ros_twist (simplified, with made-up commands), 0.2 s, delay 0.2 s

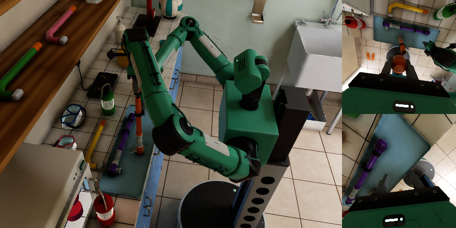R 508 -147 997, 1 1 -100, -69 -73 -2, 59. L 510 74 1316, 0 -1 -100, -2 -100 1, 36. Camera 305 950 2022, 6 -72 -69, -99 -12 5

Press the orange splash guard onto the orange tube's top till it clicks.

right_twist: {linear: {x: 0.000, y: 0.000, z: 0.000}, angular: {x: 0.00, y: 0.00, z: 0.00}}
right_gripper: {position: 0.059}
left_twist: {linear: {x: 0.000, y: -0.010, z: -0.049}, angular: {x: 0.00, y: 0.00, z: 0.00}}
left_gripper: {position: 0.000}
